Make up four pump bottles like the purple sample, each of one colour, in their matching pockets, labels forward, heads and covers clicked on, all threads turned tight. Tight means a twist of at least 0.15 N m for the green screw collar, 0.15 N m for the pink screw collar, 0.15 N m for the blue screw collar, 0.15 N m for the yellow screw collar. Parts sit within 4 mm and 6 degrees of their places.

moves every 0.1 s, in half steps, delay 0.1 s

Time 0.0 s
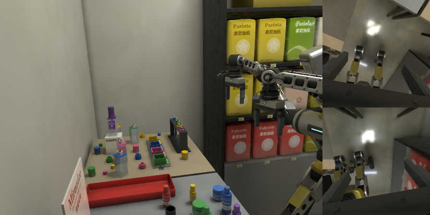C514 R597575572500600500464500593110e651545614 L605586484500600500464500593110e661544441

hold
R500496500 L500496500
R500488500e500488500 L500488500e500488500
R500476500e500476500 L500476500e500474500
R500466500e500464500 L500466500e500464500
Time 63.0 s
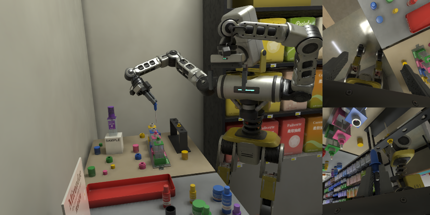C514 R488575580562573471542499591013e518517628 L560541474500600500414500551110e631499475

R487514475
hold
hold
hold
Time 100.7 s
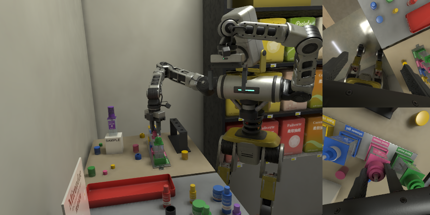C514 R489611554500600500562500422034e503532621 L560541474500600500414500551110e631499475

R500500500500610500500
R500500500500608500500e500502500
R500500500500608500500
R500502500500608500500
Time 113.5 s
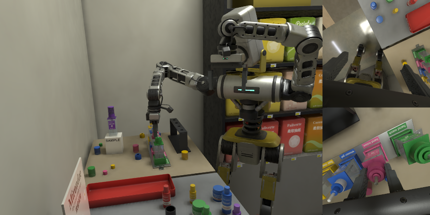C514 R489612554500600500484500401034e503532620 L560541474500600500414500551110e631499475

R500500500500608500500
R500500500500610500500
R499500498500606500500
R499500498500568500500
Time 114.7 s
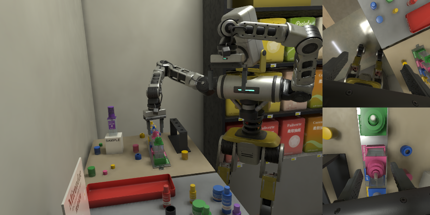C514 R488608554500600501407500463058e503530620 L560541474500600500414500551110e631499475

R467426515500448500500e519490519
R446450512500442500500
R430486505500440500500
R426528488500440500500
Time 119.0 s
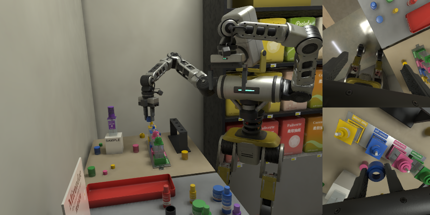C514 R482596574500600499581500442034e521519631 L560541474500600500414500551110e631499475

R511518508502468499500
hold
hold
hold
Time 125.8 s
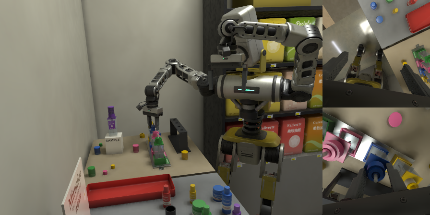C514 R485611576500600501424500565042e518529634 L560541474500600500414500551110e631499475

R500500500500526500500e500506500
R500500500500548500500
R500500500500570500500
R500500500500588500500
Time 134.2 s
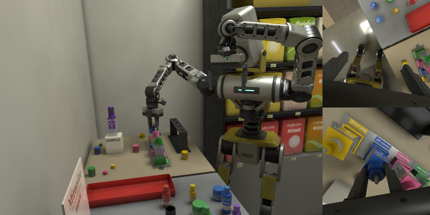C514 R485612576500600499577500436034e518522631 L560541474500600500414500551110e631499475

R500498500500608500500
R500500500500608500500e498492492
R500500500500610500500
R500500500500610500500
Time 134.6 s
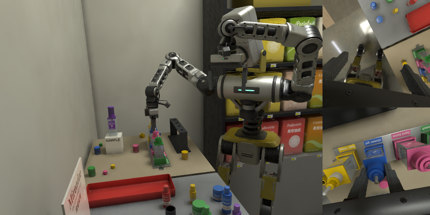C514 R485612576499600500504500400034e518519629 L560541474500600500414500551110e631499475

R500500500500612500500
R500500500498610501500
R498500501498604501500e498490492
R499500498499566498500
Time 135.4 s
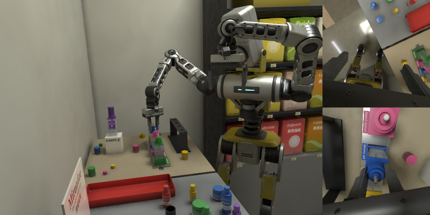C514 R485612576499600501413500451034e517515625 L560541475500600500414500551110e631499475

hold
R500498500500502500523
R500492500500498500500
R499472503500488500500
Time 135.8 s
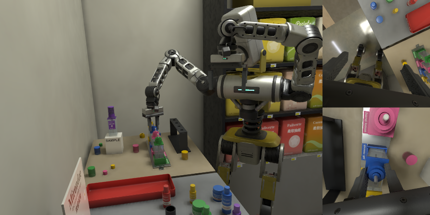C514 R485612576500600501413500451035e517515625 L560541474500600500414500551110e631499475

R496450509500476500500
R484438531500460500500
R474438554500446500500
R464458575500440500500
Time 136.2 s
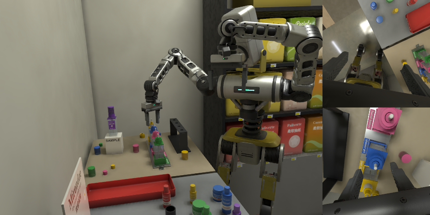C514 R484602579499600501423500436057e523513629 L560541474500600500414500551110e631499475

R459484586500438500500
R459510591500438500500
R461528590500438500500e509538527
R464542586502438499500e501542524
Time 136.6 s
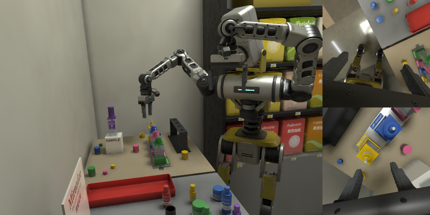C514 R475598597499600499460499408057e531517636 L560541474500600500414500551110e631499475

R466552583503438501500
R469560575501438502500
R472568568500438500500
R477578559501438502500
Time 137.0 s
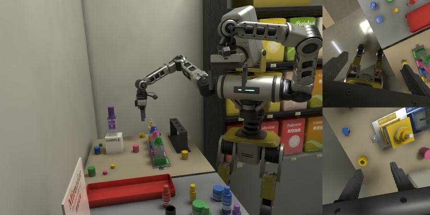C514 R468609615500600499506499400057e529526640 L560541474500600500414500551110e631499475

R483584549501438502500
R488580533503440501500
R493570517503444501500e479540499
R497540506500464500500e489528501
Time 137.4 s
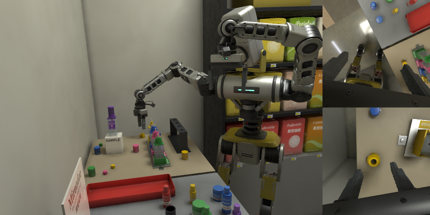C514 R463627626500600500550500413057e524535640 L560541475500600500414500551110e631499475

Re498508501
hold
R502500499
R500504500
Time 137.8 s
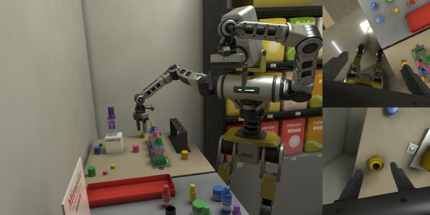C514 R463632627500600500563499422057e523539641 L560541474500600500414500551110e631499475

R500524500
R500544500
R500542500
R500528500
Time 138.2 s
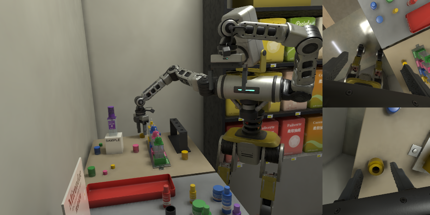C514 R463637627500600500563500422057e521541640 L560541474500600500414500551110e631499475

R501512502501500502500
hold
R500500500
hold
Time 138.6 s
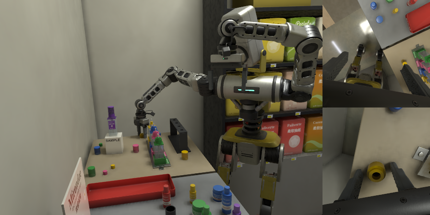C514 R463641627500600500563500422057e519542639 L560541474500600500414500551110e631499475

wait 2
R502500499500500500469
hold
R500498500
hold
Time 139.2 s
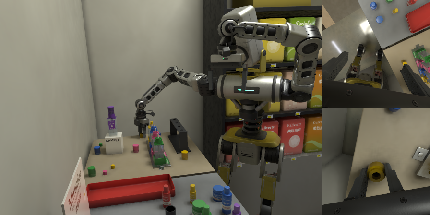C514 R463641627500600500563500422034e519542639 L560541474500600500414500551110e631499475

hold
hold
R500486500500494500500
R500464500500484500500
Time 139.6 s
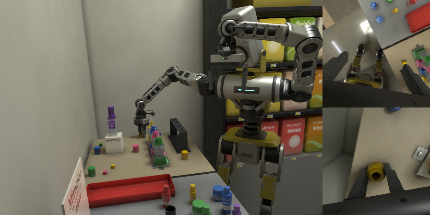C514 R463640627500600500563500423034e519542639 L560541474500600500414500551110e631499475

R504440495500470500500
R510420488500456500500e537472515
R516410478500450500500e540476516
R521412467499448498500
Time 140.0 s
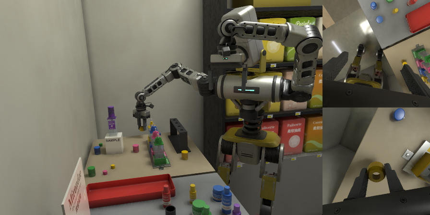C514 R465626625499600500581501442034e525537641 L560541474500600500414500551110e631499475

R527418457499448498500
R534424449500448500500
R538430442500448500500
R538436438499448498500
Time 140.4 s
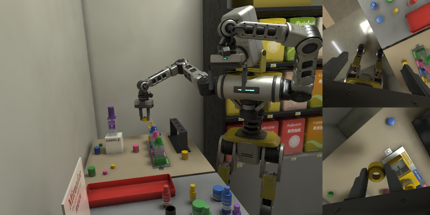C514 R471608615499600500598501479034e533530643 L560541474500600500414500551110e631499475

R538444435499448498500e515494503
R538454435500450500500e508500503
R532474445500450500500
R520504465499448498500
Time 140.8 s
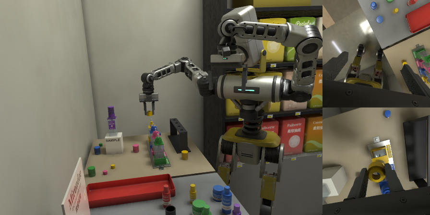C514 R480596601499600500598501519034e537528644 L560541474500600500414500551110e631499475

R508518480499460498500
R503512492500482500500
hold
hold
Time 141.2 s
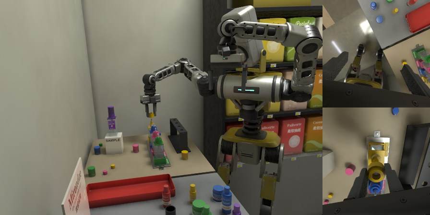C514 R482598597500600500591500541034e535529644 L560541474500600500414500551110e631499475

hold
R499522503
R499542503499502498500
R498544501
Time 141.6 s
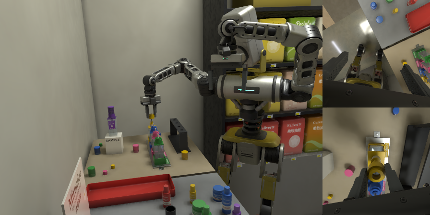C514 R482601598500600500591500541034e535530644 L560541474500600500414500551110e631499475

R498538501
R500528500
R500518500
R500514500
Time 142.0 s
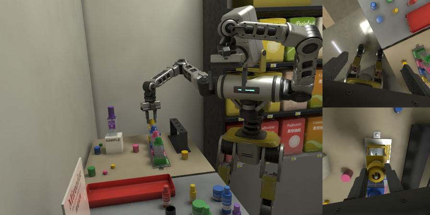C514 R482609598500600500592500540034e533531643 L560541474500600500414500551110e631499475

R500512500
hold
R500502500
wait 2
R500500500500510500500e502506504
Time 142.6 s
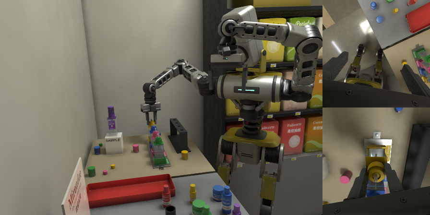C514 R482611598500600500592500540034e532531643 L560541474500600500414500551110e631499475

R500500500500526500500
R500502500500554500500
R500502500500580500500
R500502500500598500500e500490496
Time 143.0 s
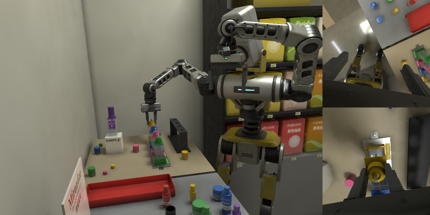C514 R482611598500600500598500519034e532531643 L560541474500600500414500551110e631499475

R500502500500606500500
R500502500500608500500
R498502501500608500500e497488495
R498502501500608500500
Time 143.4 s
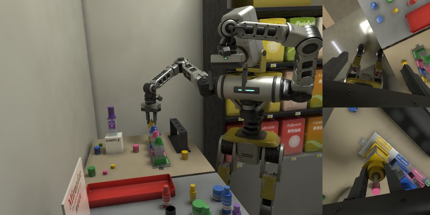C514 R482611598500600500583500444034e532528642 L560541474500600500414500551110e631499475

R498502501500610500500
R500502500500610500500e497488495
R500502500501610502500
R498502501500608500500
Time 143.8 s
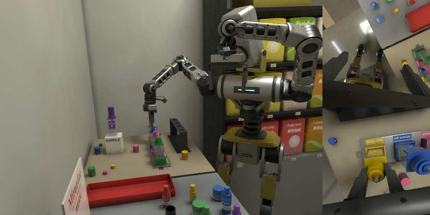C514 R482611598500600500515500401034e531525640 L560541474500600500414500551110e631499475

R498502501500608500500e495486491
R498502501500610500500
R498502501500610500500
R500502500500608500500e495484487
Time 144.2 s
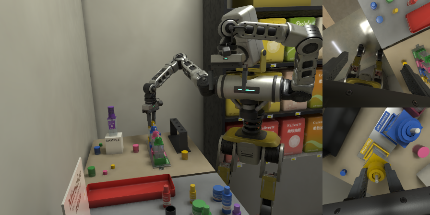C514 R482611598500600500437500422034e530522638 L560541474500600500414500551110e631499475

R500502500500608500500
R500502500500610500500
R500502500502610499500e493482486
R500502500500608500500
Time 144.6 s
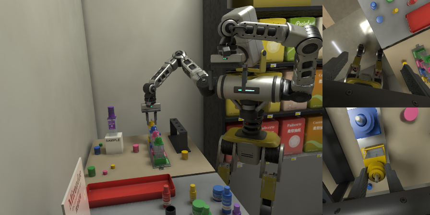C514 R482611598500600500400500495034e529517635 L560541474500600500414500551110e631499475

R501502502500600500500
R501502502500562500500
R500502500500522500500
hold
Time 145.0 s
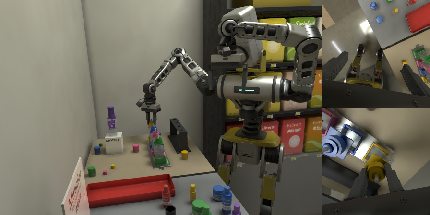C514 R482611598500600500419500558034e528513632 L560541474500600500414500551110e631499475

hold
R500500500500456500510e502514512
R500500500500412500508
R498500501500396500500
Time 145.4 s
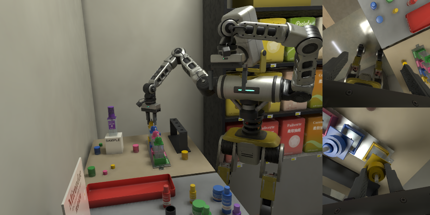C514 R482611598501600500413500549034e528514633 L560541474500600500414500551110e631499475

R500500500500392500500e506522517
R500500500500392500500
R500502500500392500500
R500500500500390500500e505520513
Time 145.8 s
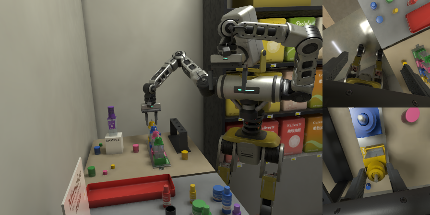C514 R482611598500600500404500470042e529519636 L560541474500600500414500551110e631499475

R500500500500390500500
R500500500501392502500
R500500500500392500500e504518512
R500500500500392500500
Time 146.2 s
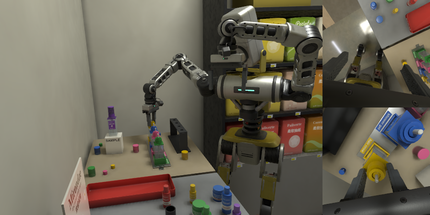C514 R482611598499600500458500409042e530522639 L560541474500600500414500551110e631499475

R498500501500392500500
R500500500500390500500e505518509
R500500500500390500500
R500500500500392500500
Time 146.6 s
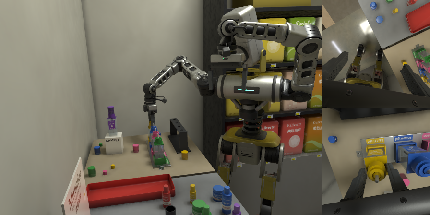C514 R482611598499600500539500408042e531526641 L560541474500600500414500551110e631499475

R500500500500392500500e502518508
R500500500500392500500
R500500500500392500500
R500500500500390500500
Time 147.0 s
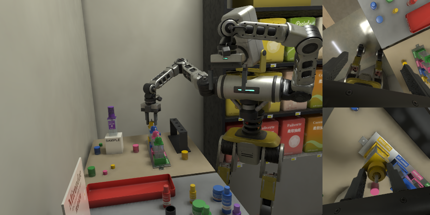C514 R482611598500600500594500466042e532530643 L560541475500600500414500551110e631499475

R500500500500390500500e504514507
R500500500500392500500
R500500500500392500500
R500500500500392500500e500514504
